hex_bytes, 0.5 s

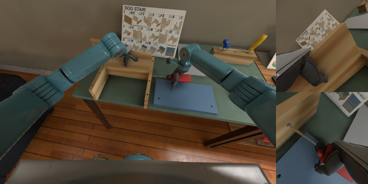R 210 539 402, -17 80 -58, 21 60 77, 0, tips 18 29 123, 20 37 106, 5 32 86. L -53 427 491, 2 99 12, -20 12 -97, 11, tips 6 -21 123, 21 -47 124, 4 -47 124. Base. Camera 1366, 0 83 56, 100 0 0

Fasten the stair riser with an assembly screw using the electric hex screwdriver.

80F805801800800800FFF800800800800800800800800800800800800800800800FFF800800800800800800800800800800800800
